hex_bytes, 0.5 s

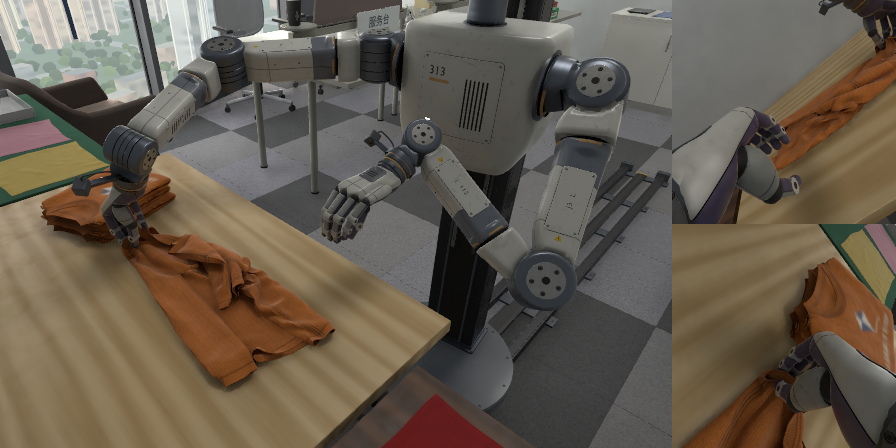R -421 558 780, 21 97 -12, -83 24 50, 0, tips 16 43 122, 21 58 125, 4 59 124, -12 54 122, -28 56 109. L 7 480 706, -33 91 -26, 71 42 56, 44, tips 14 -17 124, 21 -76 125, 4 -76 125, -13 -77 122, -28 -78 109. Base. Camera 1387, 0 55 84, 100 0 0

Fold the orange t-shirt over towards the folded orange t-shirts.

7F6837818800800800D347E26DE84C8048A682D7FD85B81D80087E7FF8008728018008008008008008008B0800800800800800800800800800800800800800800800800800800
